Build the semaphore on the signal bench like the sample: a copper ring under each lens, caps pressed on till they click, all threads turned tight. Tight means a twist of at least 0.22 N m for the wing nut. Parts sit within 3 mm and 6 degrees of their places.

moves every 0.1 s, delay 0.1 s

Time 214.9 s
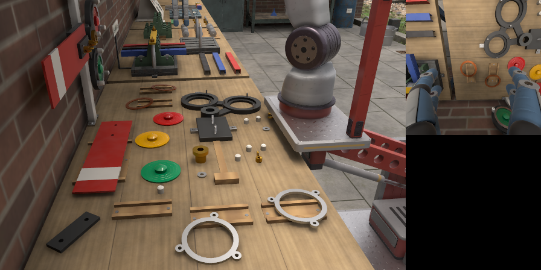C529 R477559592500600501510501400126t518426647i518574647m482574647r482426647e547467535

hold
B495500500
B483500500
B467500500
B452500499
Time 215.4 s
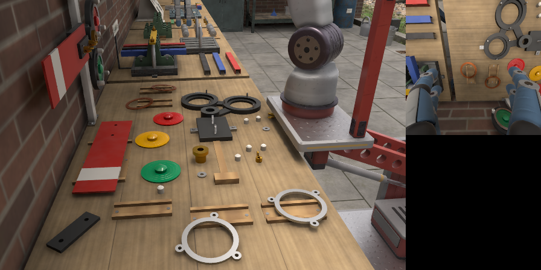C529 R482559592500600501510501400126t518426647i518574647m482574647r482426647e553467536

B444500499
B443501499
B450501500
B462500500
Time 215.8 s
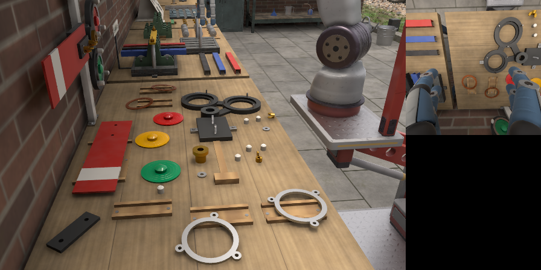C529 R505559594499600501509501400126t518426647i518574647m482574647r482426647e575467538

B478499500
hold
hold
hold
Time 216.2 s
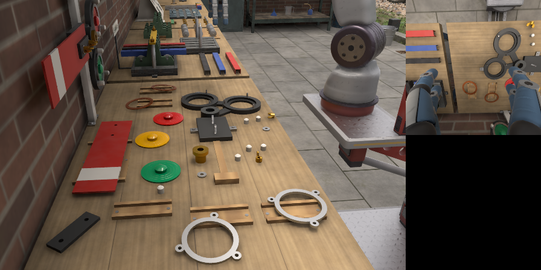C529 R510559595499600501509501400126t518426647i518574647m482574647r482426647e581467539

hold
hold
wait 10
R498502500t500503500i500497500m500497500r500503500
R496504499t500507500i500493500m500493500r500507500
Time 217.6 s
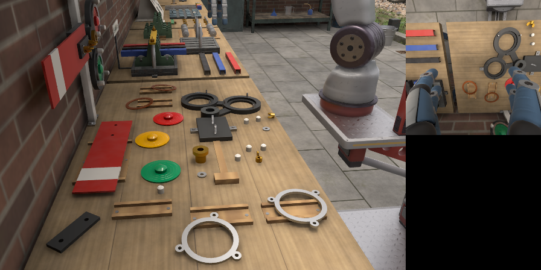C529 R510559595499600501509501400126t518426647i518574647m482574647r482426647e580467539

R492507499499501500500t500509500i500491500m500491500r500509500
R490510499t500510500i500490500m500490500r500510500
R486514499499501501500t500509500i500490500m500490500r500510500
R484515498499501501500t500507500i500490500m500490500r500510500
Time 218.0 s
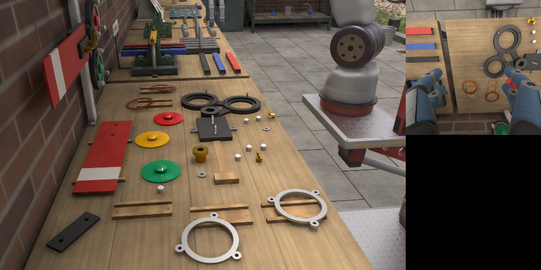C529 R507563595499600500508500400107t518438647i518562647m482562647r482438647e577469541

R482517498498502501500t500505500i500489500m500489500r500511500
R482517498t500505500i500489500m500489500r500511500
R482518498499502501500t500506499i500489498m500489498r500511498
R481518497499502501500t500507500i500489494m500489494r500511494
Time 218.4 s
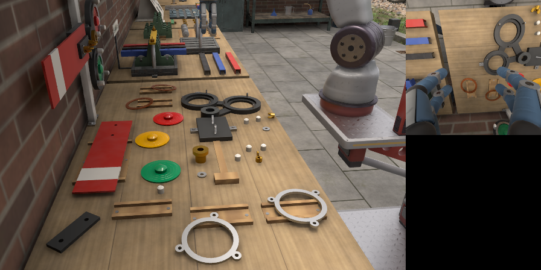C529 R500569594498600498506498400086t518446647i518548647m482548647r482452647e570473544

R481518498498502501500t500508500i500489490m500489490r500511490
R481517498498502501500t500509497i500490487m500490487r500510487
R482517498t500509493i500491489m500491489r500509489
R482517497499502501500t500509490i500491494m500491494r500509494
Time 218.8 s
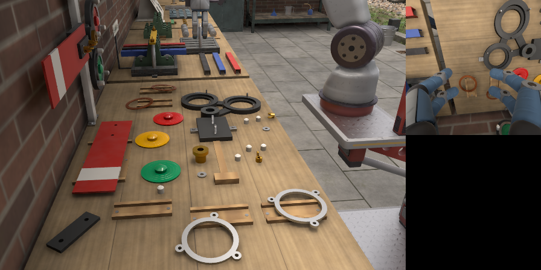C529 R492577593497600495503495400060t518457645i518533635m482533635r482467635e564477547

R482517498499502501500t500509488i500490498m500490498r500510498
R481518498498502501500t500509491i500495500m500495500r500505500
R481518498t500508495i500495500m500495500r500505500
R482518498499502501500t500508498i500496500m500496500r500504500
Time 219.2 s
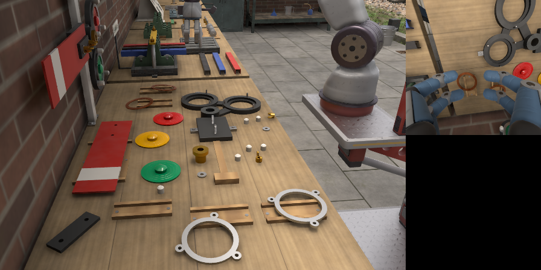C529 R484584592496600493501493400039t518469632i518524631m482524631r482476631e557482550

R482517498499502501500t500508500
R482518498498502501500t500506500
R481518498498501501500
R482518498498502501500t500500499i500496499m500496499r500504499
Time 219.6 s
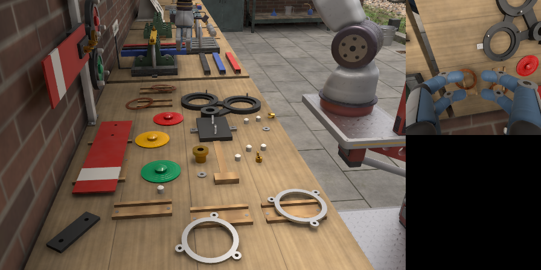C529 R477591591495600491499491400026t518478631i518520631m482520631r482480631e550488552

R482517498t500504497i500490496m500490496r500510496
R483518498499502501500t500501500i500501500m500501500r500499500
R483518498499501501500
R484518498499501501500i500505502m500505502r500495502
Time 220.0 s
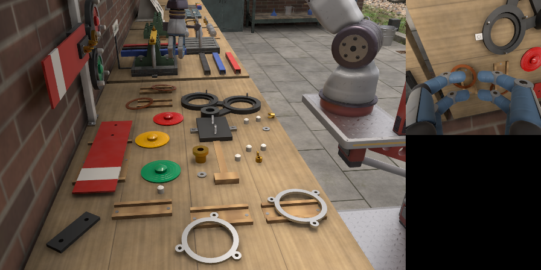C529 R469598590494599490496489401020t518480630i518517629m482517629r482483629e544494554

R484518498499501501500
R486519498499502501500
R486519499499502501500
R487519499499501500500
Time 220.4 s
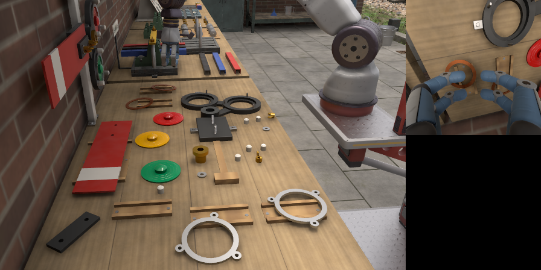C529 R463606590493599488495488401024t518480631i518520631m482520631r482480631e539500556

R488520499499501500500
R490520498499501501500
R491519499499501501500
R493519499
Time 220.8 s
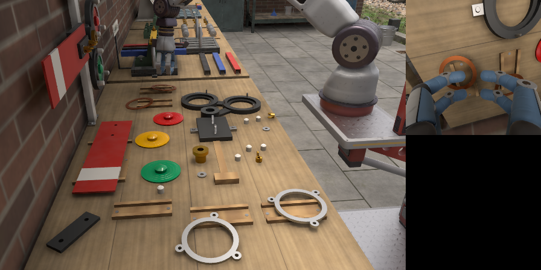C529 R458614589492599487493486401024t518480631i518520631m482520631r482480631e535507557

R494517499
R496514499
R498510500
R499507500499501500500
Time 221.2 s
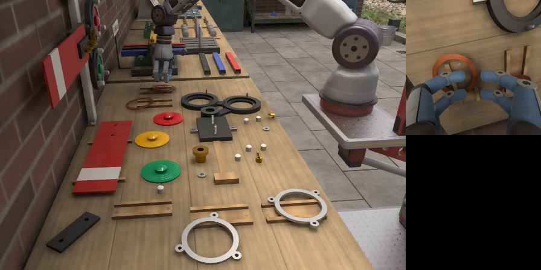C529 R456620589492599486493486401024t518480631i518520631m482520631r482480631e532511558

hold
R500501500500500500500
hold
hold
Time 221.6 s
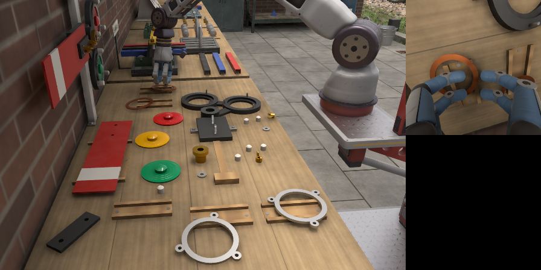C529 R456621589492599486493485401024t518480631i518520631m482520631r482480631e532511558

R499507498
R497514496501500500500
R497517496
R499513498501500501500t500503500i500498500m500498500r500502500
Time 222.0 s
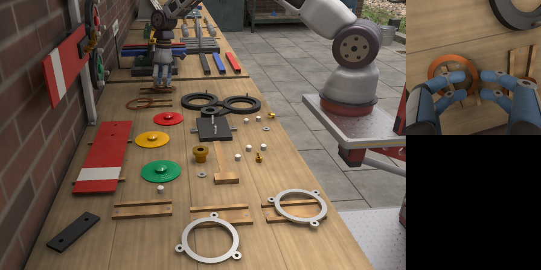C529 R455625588492599487493486401024t518480631i518520631m482520631r482480631e530513558

R500509500t500506500i500495500m500495500r500505500
R500504500i500495500m500495500r500505500
Rt500504500i500495500m500495500r500505500
R500500500t500503500i500495500m500495500r500505500
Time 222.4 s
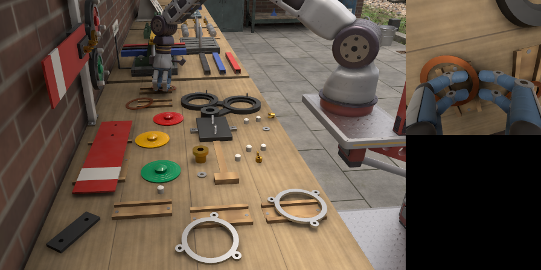C529 R455628588491599487493486401014t518485631i518515631m482515631r482485631e530514558

Rt500503500i500495500m500495500r500505500
Rt500503500i500495500m500495500r500502500
Rt500504500i500495500m500500499r500500499
Rt500501499i500497498m500497498r500504498
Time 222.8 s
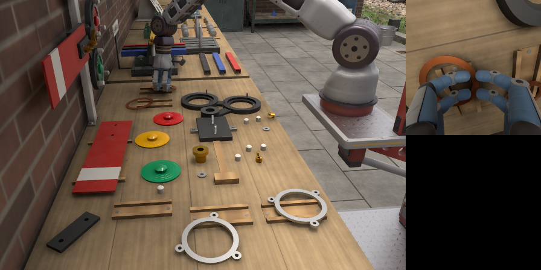C529 R455628588491599487493486401007t518488631i518511631m482512632r482487632e530514558

Rt500502497i500495496m500494496r500508495
Rm500494497r500508496
R500499500
R500492500m500495498
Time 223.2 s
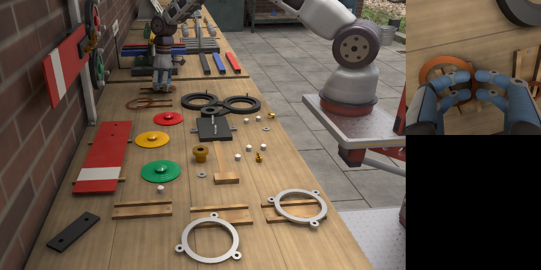C529 R455628588491599487493486401006t518488630i518510631m482512630r482488631e530514558

R501483499
R505472495501500499500
R510467490
R519470481502500499500
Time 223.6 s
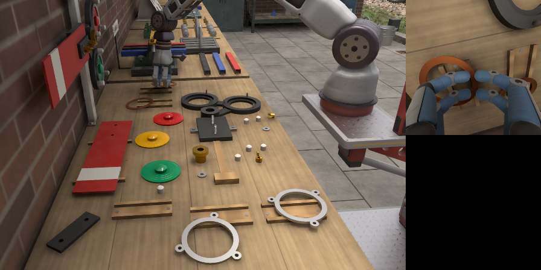C529 R456620586492599488493487401006t518488630i518510630m482512630r482488631e533507556

R527478474503500498500
R533486467503500497500
R536492465503500497500
R538497464504500497500
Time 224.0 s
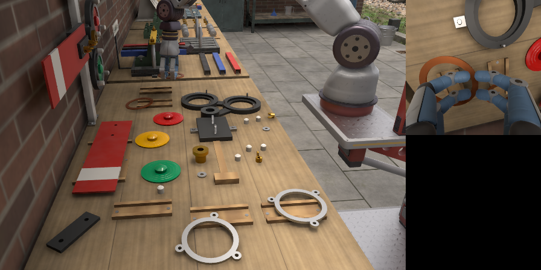C529 R468612575494599491492491401006t518488630i518510630m482512630r482488631e541493547

R537500464504500497500
R536504465503500497500
R535508466503500498500
R532515469503500498500
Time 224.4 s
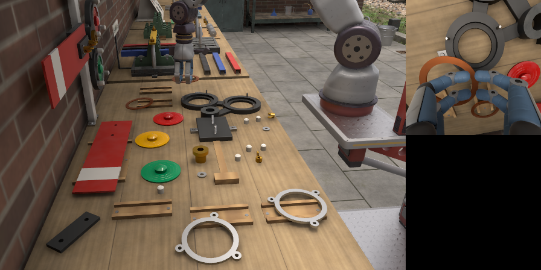C529 R483613561497600496492496400006t518488630i518510630m482512630r482488631e548484538

R527521474503500498500
R518522483502500498500
R510518490
R504511496
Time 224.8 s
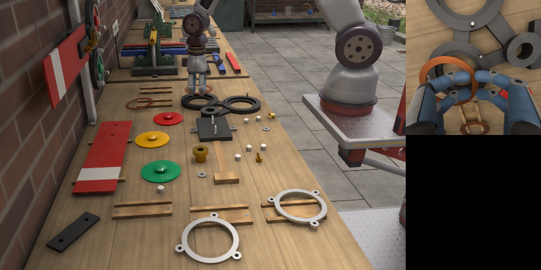C529 R492621552499600500492500400006t518488630i518510630m482512630r482488631e547484534

hold
hold
hold
hold
R499502499497500501500
